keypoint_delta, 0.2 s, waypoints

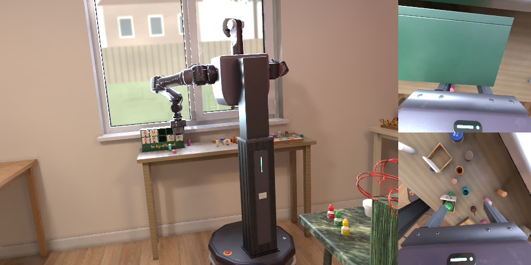R 307 360 2115, 0 100 0, 46 0 89, 90. L -173 386 2064, 0 100 0, 99 0 13, 51. Base. Camera 481, -1 17 98, 100 7 0

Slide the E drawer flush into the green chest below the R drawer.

R500500500 L498500514510500501490500498 B500500500
